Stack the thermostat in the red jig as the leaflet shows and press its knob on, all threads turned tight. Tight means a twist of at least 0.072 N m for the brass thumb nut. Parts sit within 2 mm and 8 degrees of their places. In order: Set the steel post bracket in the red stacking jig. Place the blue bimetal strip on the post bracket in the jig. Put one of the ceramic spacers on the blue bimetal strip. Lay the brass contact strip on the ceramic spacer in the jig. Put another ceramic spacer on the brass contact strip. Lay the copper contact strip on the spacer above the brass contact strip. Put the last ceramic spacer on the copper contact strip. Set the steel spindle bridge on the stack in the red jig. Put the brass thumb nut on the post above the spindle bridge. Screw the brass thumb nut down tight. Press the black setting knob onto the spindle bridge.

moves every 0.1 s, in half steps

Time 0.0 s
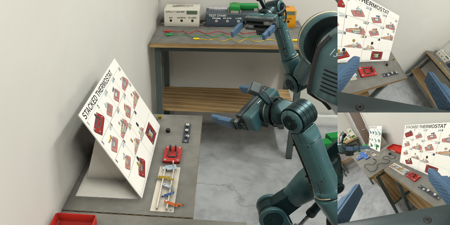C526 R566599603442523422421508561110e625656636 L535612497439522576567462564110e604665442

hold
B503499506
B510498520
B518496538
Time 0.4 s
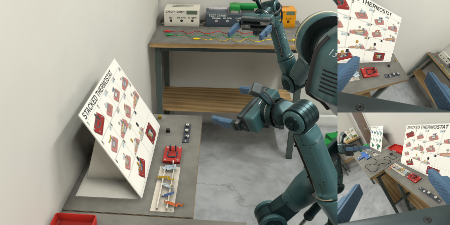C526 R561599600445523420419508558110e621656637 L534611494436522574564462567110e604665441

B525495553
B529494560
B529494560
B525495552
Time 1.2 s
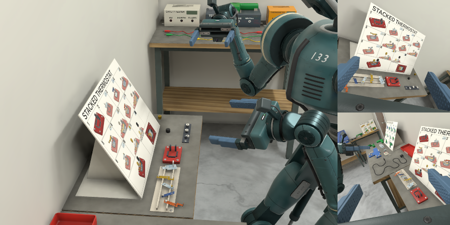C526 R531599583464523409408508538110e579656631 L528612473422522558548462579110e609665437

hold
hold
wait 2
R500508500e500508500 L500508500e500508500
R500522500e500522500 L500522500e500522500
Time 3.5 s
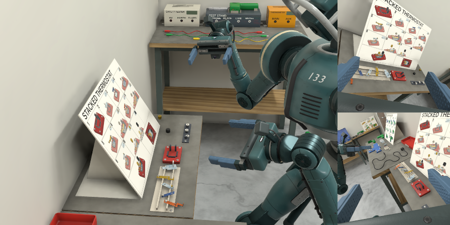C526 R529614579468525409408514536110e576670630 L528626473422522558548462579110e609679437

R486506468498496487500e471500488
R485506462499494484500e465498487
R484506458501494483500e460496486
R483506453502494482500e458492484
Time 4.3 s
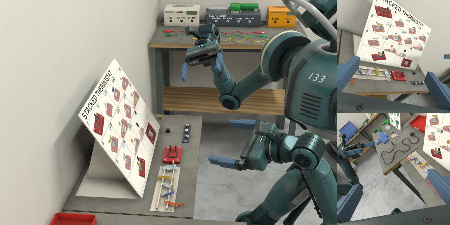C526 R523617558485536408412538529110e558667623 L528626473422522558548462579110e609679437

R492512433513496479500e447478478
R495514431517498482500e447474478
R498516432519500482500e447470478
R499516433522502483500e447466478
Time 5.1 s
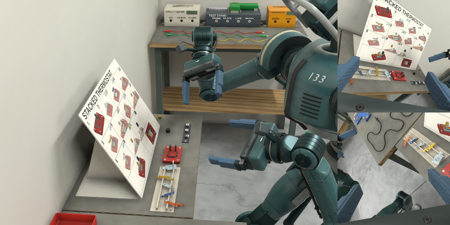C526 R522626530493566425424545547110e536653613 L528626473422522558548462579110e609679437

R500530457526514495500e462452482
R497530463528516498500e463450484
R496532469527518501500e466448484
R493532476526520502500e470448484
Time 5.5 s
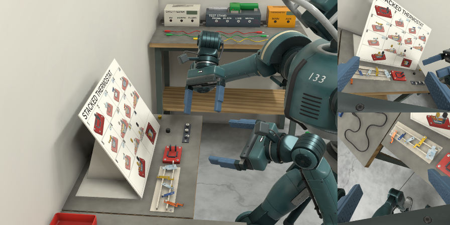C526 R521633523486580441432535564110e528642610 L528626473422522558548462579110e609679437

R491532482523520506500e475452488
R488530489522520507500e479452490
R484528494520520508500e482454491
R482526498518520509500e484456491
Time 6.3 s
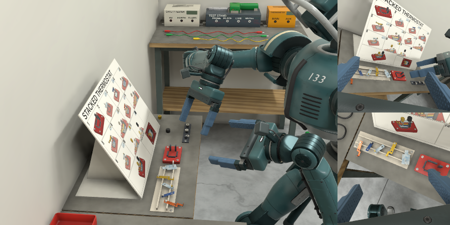C526 R514643522462588471452508587110e521624606 L528626473422522558548462579110e609679437

R486510507508512509500e495474496
R488510508507510507500e497478495
R490508507506508506500e497484499
R492502506503506505500e498488501
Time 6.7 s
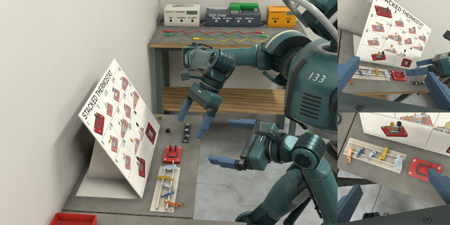C526 R512645523455587479458501591110e520619605 L528626473422522558548462579110e609679437

R495502503e499494503
hold
hold
hold
R499504498500492500500 L504494481
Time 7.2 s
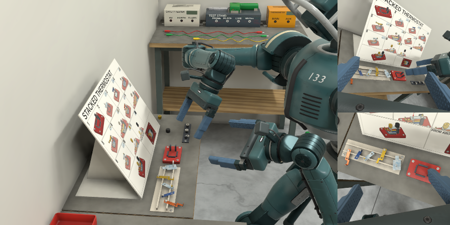C526 R511645523454587479459500591110e520618605 L528626473422522558548462579110e609679437

R495508496500484500493 L508488461
R491514497500474500500 L512484449
R489516495500468500493 L513482441
R488520493500464500500 L515478432
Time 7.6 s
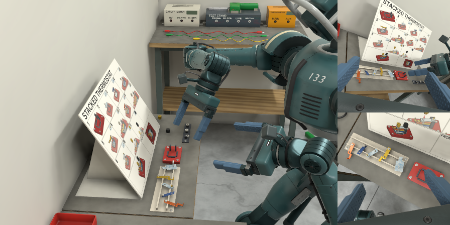C526 R510648523459587472444500583098e522620610 L531623463422522558548462579110e611677432

R488520493500462500494 L516476427e502480470
R488520493500462500500 L515476425e500478471
R489518495500462500495 L515478428e501476468
R489518495500462500500 L514478431e501476468
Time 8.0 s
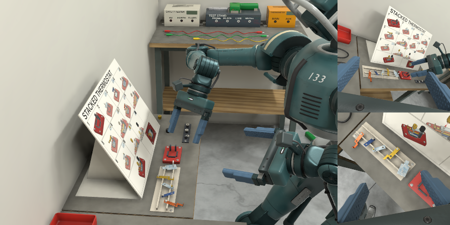C526 R507652521468587462423500564087e524623615 L534617447422522558548462579110e612672425

R489518495500462500495 L513478433499500498500e500476471
R489518495500462500500 L513482443
R489520495500462500495 L511486455
R491520497500462500500 L505492475
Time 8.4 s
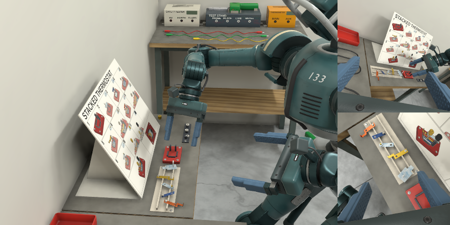C526 R505656520481587454408500539077e526624618 L537613435422522559548462579110e612667420

R491518497500464500494
R491520497500464500500 L500500500
R492520496500462500495
R491518497500462500500
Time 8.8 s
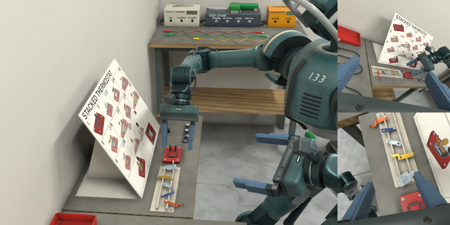C526 R503660519494587451401500513066e526627617 L537613434422522558548462579110e612667419

R491518497500462500495
R492520498500462500500
R492520498500462500495
R492518498498464501500
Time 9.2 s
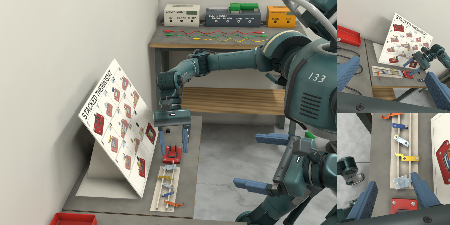C526 R501664519508587451401500484056e525629614 L537613434422522558548462579110e612667420

R492516498500466500500
R493512500500474500500
R494508499500482500500
hold
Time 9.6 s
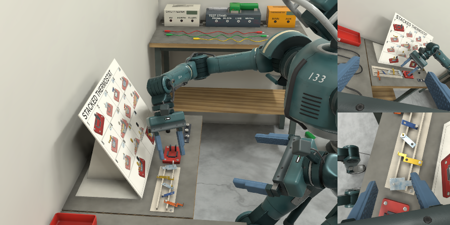C526 R500667518518587453406500465056e524630610 L537613434422522558548462579110e612667420

R500502500501498502500
hold
hold
hold
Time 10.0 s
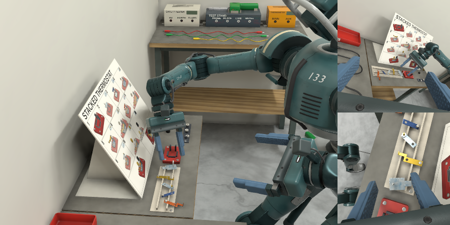C526 R500667518518587454407500464056e524630610 L537613434422522558548462579110e612667420

R503508501500500500460
R505516504
R505520504
R501518502
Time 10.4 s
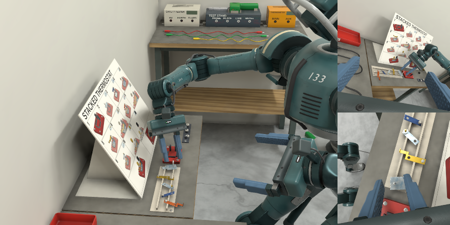C526 R500670519518587454407500464029e524631611 L537613434422522558548462579110e612667420

R500516500
R500514500
R500510500
hold
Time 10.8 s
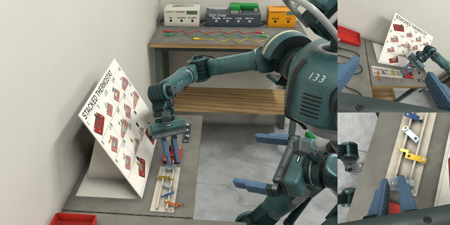C526 R500673519518587454407500464016e525632611 L537613434422522558548462579110e612667420

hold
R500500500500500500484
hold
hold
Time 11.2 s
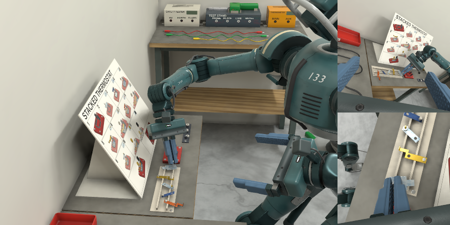C526 R500673519518587454407500464004e525632611 L537613434422522558548462579110e612667420

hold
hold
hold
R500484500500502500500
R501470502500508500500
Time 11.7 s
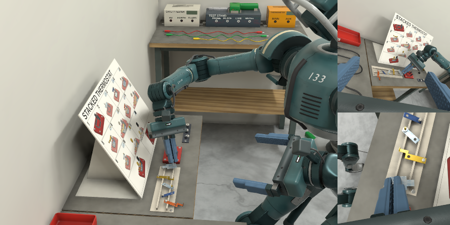C526 R500671519517587453406500465003e525632611 L537613434422522558548462579110e612667420

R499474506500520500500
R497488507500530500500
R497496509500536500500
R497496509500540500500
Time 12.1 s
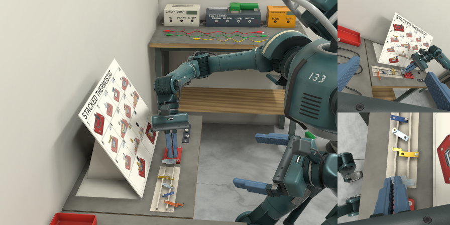C526 R500668521506587451401500487004e526630615 L537613434422522558548462579110e612667420

R498496511498540501500
R498498511498538501500
R498498511500538500500
R498496511499540498500
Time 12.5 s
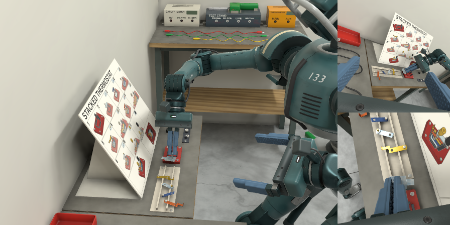C526 R499667523491587451401500517003e528630620 L537613434422522558548462579110e612667420

R498496511500540500500
R497498514500538500500
R499498513500538500500e503492508
R499496513500540500500
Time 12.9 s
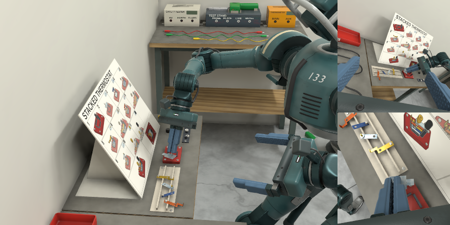C526 R499667526478587455410500544003e530629623 L537613434422522558548462579110e612667420

R497494514500540500500
R497496514500540500500
R497498514500540500500
R499498513500538500500
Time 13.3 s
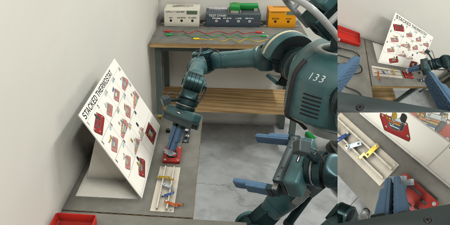C526 R498666529465586464427500569003e529629622 L537613434422522558548462579110e612667419

R500496514502538499500
R500496514502540499500
R500496514500540500500
R500498514500540500500
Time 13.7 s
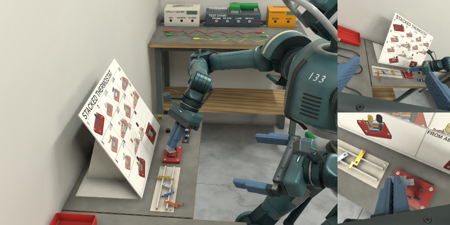C526 R498665532457587475450500587003e528630620 L537613434422522558548462579110e612667419

R498496516500538500500
R500496514500538500500
R501496516500540500500
R501498516501538502500e489498476
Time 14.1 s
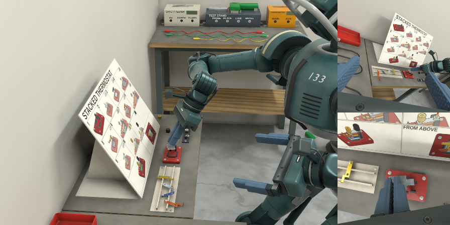C526 R498664535451587488477500597003e526631616 L537613434422522558548462579110e612667419

R502498513501532502500
R502498511500526500500
R502498506500516500500
R499500503502506499500
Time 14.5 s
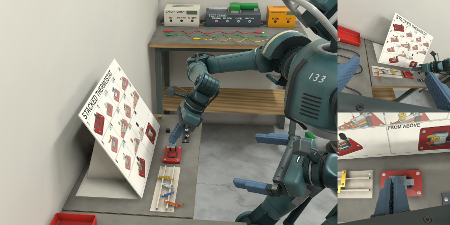C526 R499664537450586497493500600003e525631613 L537613434422522558548462579110e612667419

hold
R500500500500500500500
hold
hold
hold
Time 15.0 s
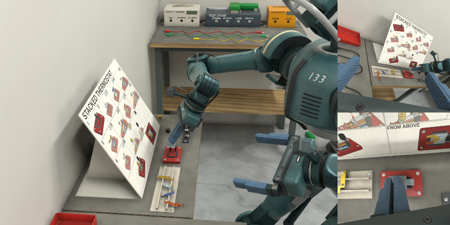C526 R499664537450586497493500600003e525631613 L537613434422522558548462579110e612667419

R501508502500502500500
R503514501500504500500
R503514501500504500500
R500510500
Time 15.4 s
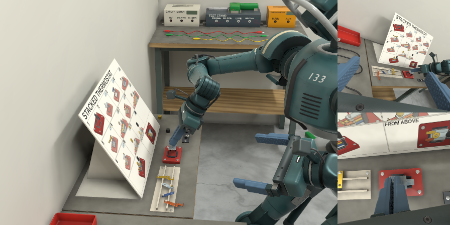C526 R499667537450586498496500600003e525632612 L537613434422522558548462579110e612667419

R500508500
R500508500
R500508500
R500510500
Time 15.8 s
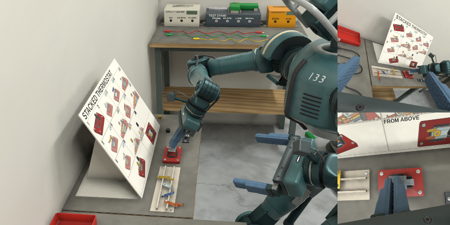C526 R499668537450587498496500600003e525633612 L537613434422522558548462579110e612667419

R500514500
R500518500
R500520500
R500520500
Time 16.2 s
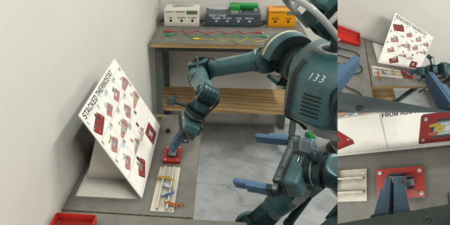C526 R499672537450587498496500600003e526634613 L537613434422522558548462579110e612667419

R500512500
R500506500
hold
hold
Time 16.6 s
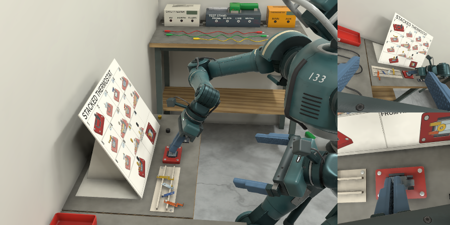C526 R499673537449586498496500600003e526635613 L537613434422522558548462579110e612667419

R503504501499500498510
hold
hold
hold
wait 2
